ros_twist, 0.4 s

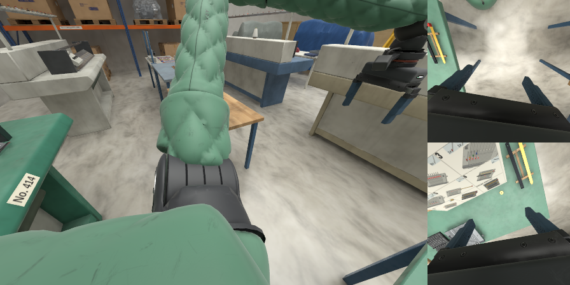R 803 -185 369, 0 0 -100, 0 100 0, 110. L 614 385 388, 0 0 -100, 0 100 0, 110. Base. Head 77 38. Camera 81 84 588, 17 77 -62, 98 -22 -1

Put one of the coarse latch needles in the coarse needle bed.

right_twist: {linear: {x: 0.000, y: 0.003, z: 0.000}, angular: {x: 0.00, y: 0.00, z: 0.00}}
right_gripper: {position: 0.110}
left_twist: {linear: {x: 0.000, y: 0.003, z: -0.001}, angular: {x: 0.00, y: 0.00, z: 0.00}}
left_gripper: {position: 0.110}
cmd_vel: {linear: {x: 0.068, y: 0.193}, angular: {z: -0.230}}
head: {pan: 0.00, tilt: 0.00}
